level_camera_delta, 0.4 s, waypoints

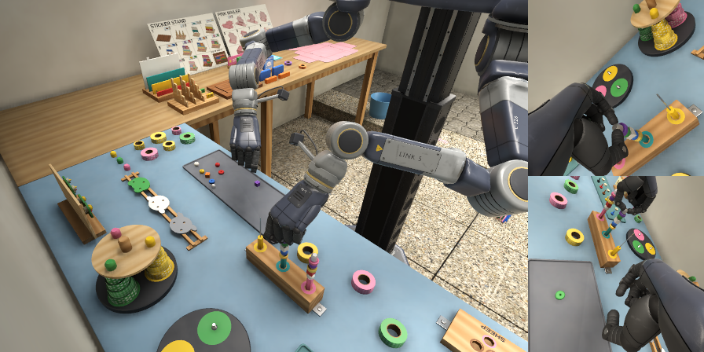R -28 501 677, 0 100 -3, 6 -3 -100, 11, tips 17 28 106, 18 65 108, 7 43 74, -10 40 66, -21 39 60. L 47 501 428, -1 100 -2, 81 2 59, 1, tips 18 -34 106, 18 -57 108, 6 -43 66, -10 -40 59, -21 -39 53. Base. Camera 1444, 0 62 79, 100 0 0

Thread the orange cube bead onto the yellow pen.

R500500500500500500499t500500500m500500500r500500500l500500500 L497502499501584501499t500496499i501503498m500499497r500499498l500498498 B500500500
